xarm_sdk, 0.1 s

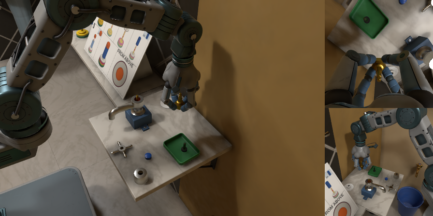R 602 -159 107, 1 0 -100, -8 100 0, 25, tips 0 -22 156, 22 0 157, 0 22 157, -22 0 157. Camera 245 -700 705, 34 63 -69, 88 -47 1
arm.set_servo_cartesian([602.5, -158.6, 106.6, 180.0, 0.4, -175.5])
arm.set_gripper_position(132)
arm.move_thumb(0.0, -22.2, 155.9)
arm.move_index(21.7, 0.0, 156.8)
arm.move_middle(0.0, 21.6, 156.9)
arm.move_ring(-21.8, 0.0, 157.1)

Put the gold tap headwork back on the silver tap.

arm.set_servo_cartesian([587.2, -147.2, 124.5, 180.3, 0.0, -166.0])
arm.set_gripper_position(52)
arm.move_thumb(0.0, -2.4, 145.2)
arm.move_index(-11.1, 0.0, 135.9)
arm.move_middle(0.0, -12.2, 135.1)
arm.move_ring(12.1, 0.0, 135.3)
